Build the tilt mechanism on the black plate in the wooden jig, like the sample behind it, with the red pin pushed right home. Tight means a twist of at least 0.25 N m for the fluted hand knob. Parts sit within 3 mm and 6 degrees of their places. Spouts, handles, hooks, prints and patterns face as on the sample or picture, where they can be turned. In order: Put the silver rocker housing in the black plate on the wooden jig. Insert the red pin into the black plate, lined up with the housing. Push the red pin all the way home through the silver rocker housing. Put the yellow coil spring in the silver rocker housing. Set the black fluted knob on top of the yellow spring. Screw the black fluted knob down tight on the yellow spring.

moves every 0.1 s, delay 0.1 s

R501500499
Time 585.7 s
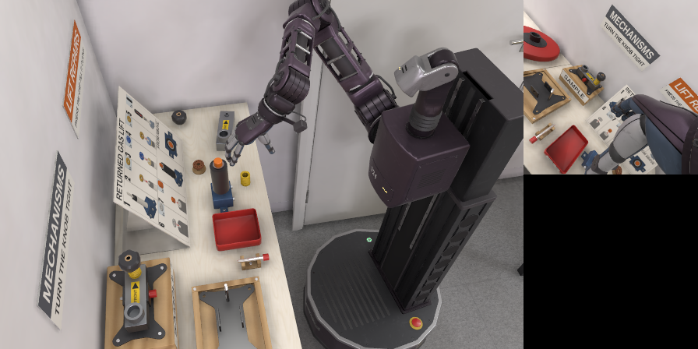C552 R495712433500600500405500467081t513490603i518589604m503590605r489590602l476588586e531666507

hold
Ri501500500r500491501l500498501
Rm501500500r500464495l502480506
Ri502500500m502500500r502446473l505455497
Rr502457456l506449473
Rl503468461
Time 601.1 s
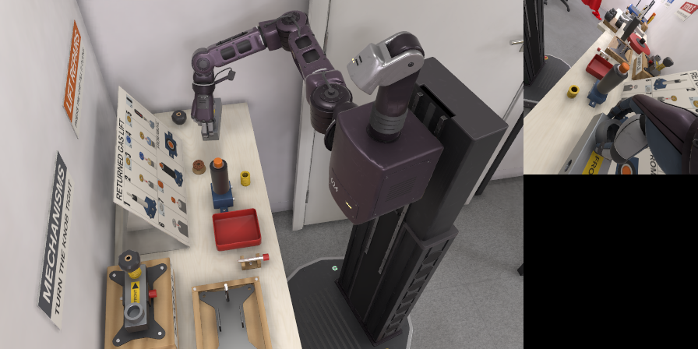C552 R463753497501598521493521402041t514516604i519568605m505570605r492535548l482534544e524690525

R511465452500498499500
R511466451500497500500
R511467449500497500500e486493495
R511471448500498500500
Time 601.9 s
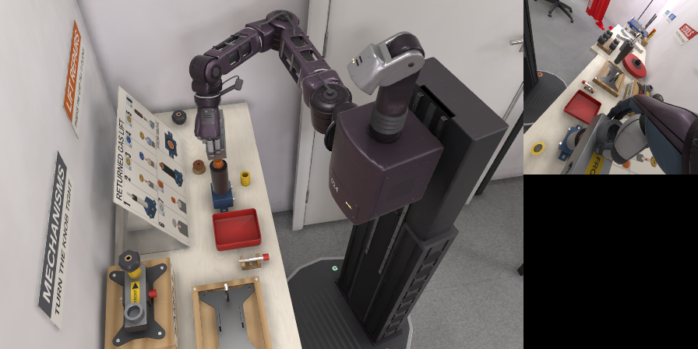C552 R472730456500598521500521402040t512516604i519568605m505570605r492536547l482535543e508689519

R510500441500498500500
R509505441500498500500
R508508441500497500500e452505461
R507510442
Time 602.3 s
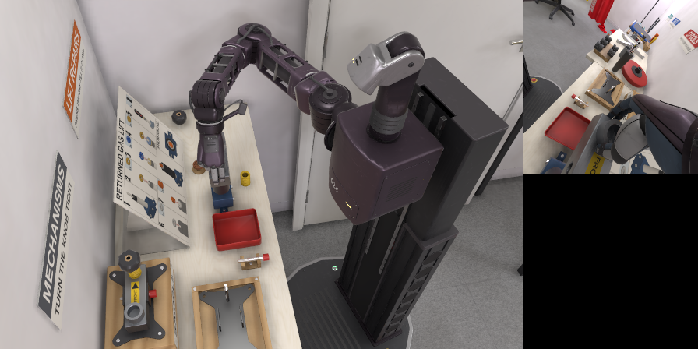C552 R475731432500598521504521402040t512516604i519568605m505570605r492536547l482535543e488692506

R507511443501498500500
R507513443500498500500
R506514443500497501500
R506514443500497501500e473507444
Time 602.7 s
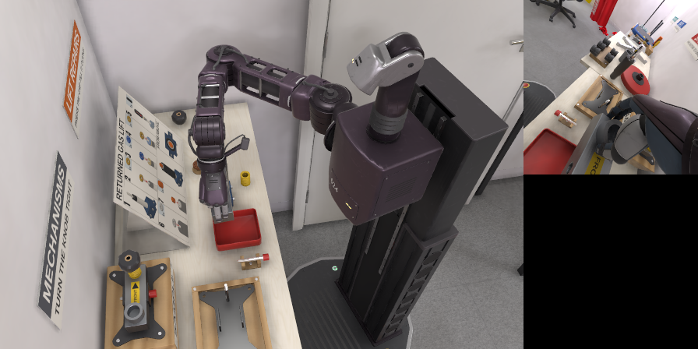C552 R478737405499598520508520402040t512516604i519568605m505570605r492536547l482535543e473696485

R506514442501498501500e477504442
R506514443501498500500t506543480i499476495r500501500e483506441
R507514443501497500500e488508442
R506514444e493508444
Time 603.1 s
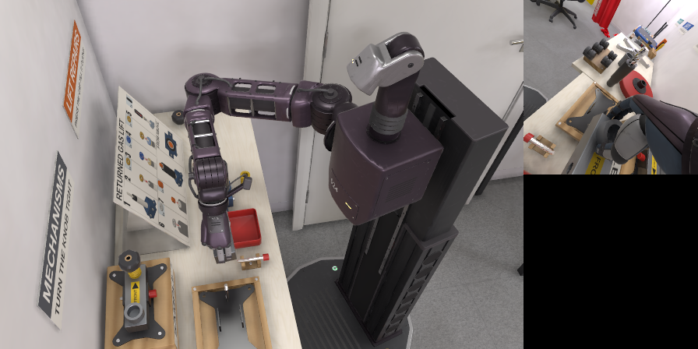C552 R479743385499598521511521403040t512516604i520568605m506570605r492536547l482535543e465699460

R506514444500498501500e498509444
R506514447500498501500e502509449
R505513452500498501500e505507454
R504511461500498501500
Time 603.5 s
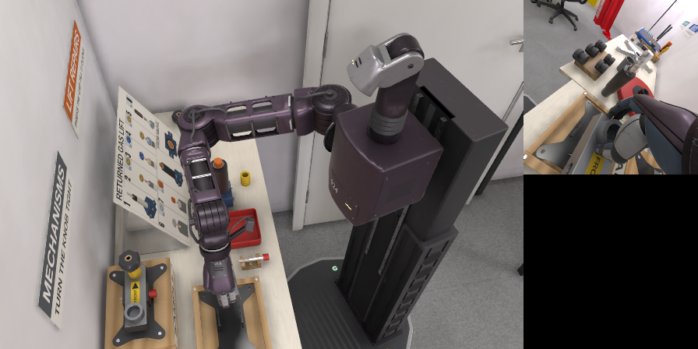C552 R482749362498598520514520403040t512516604i521568605m506570605r492536547l482535543e465703438

R503509471
R502506481501499501500
R502504488t507543479
R502501493
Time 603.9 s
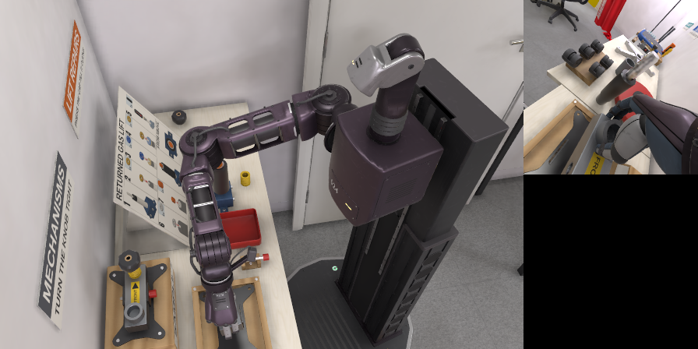C552 R483753351498598520516520403040t512516604i521568605m506570605r492536547l482535543e467705429

hold
R501498499
R501498499501500501500
hold
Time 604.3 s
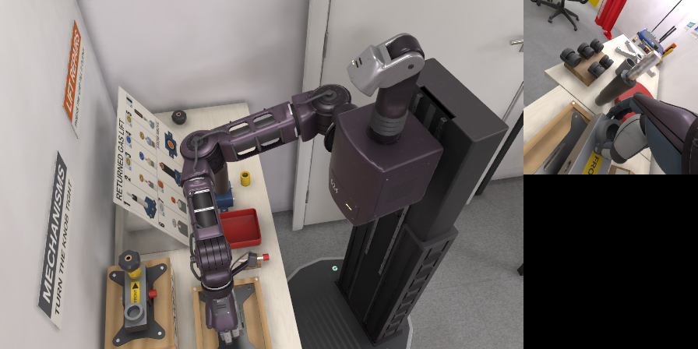C552 R483754350497598520516520403040t515516604i521568605m506569605r492536547l482535543e468705428

hold
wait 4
R502498501
hold
hold
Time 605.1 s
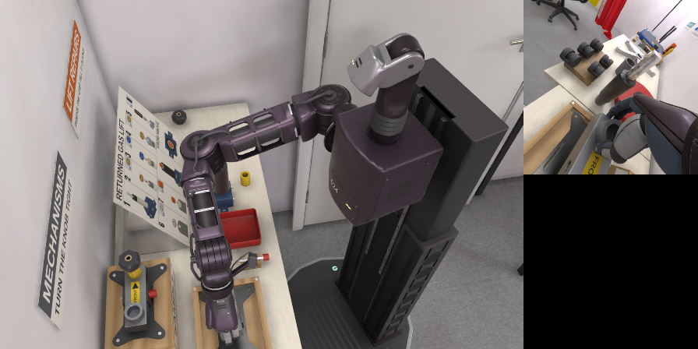C552 R483754350497598520516521403040t515516604i521568605m506569605r492536547l482535543e468705429

R502498500
hold
hold
R502500500502502503500t503543479
R503502501502504505500
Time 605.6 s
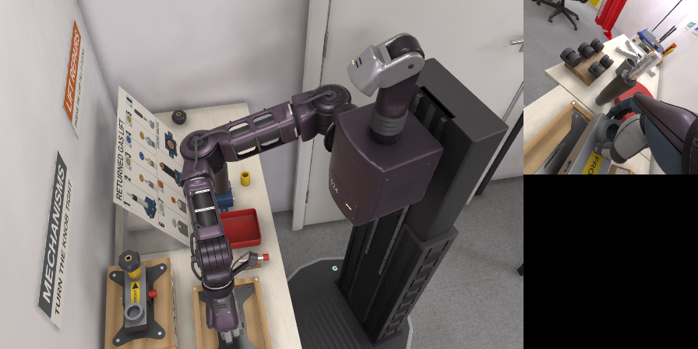C552 R483754350496598521515521403040t515516604i521568605m506569605r492536547l482535543e468705428

R505503501502505506500
R504502501502504506500
R503500500501503504500
R502499499501501502500
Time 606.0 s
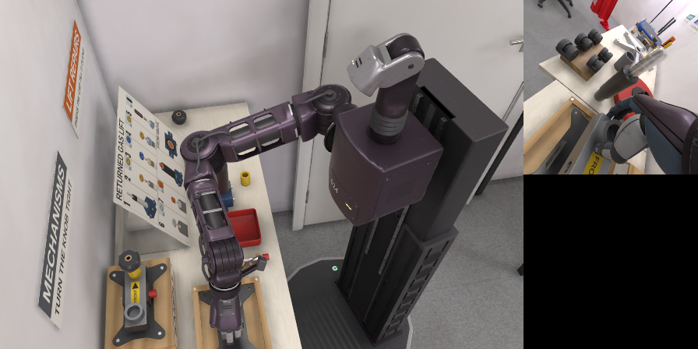C552 R484756350490597522507523403040t514516604i521568605m506569605r492536547l482535543e468704427

hold
hold
hold
hold
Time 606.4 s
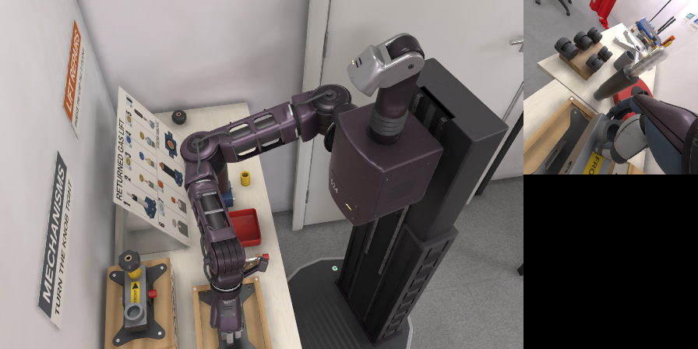C552 R484756350490597523507523403040t514516604i521568605m506569605r492536547l482535543e468704427

hold
R501499500500501501500
R501499501
R502500501500501501500
R502502500500501501500
